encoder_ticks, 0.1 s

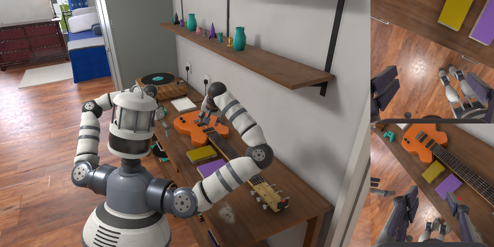R joints 157 52 92 100 -64 -90 58, 400 -179 353, 48 31 -82, 6 -95 -32, 55. L joints 151 25 69 84 -54 -88 32, 438 105 217, 8 -5 -100, -37 -93 2, 120. Torso joints 403. Camera -562 -521 929, 78 37 -50, 39 -92 -7
3829,2638,3096,3187,1316,1022,2706,55,3761,2329,2829,3003,1436,1043,2407,120,403

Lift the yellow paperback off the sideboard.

3800,2684,3125,3260,1249,1135,2737,55,3696,2271,2832,2957,1397,1116,2344,120,402
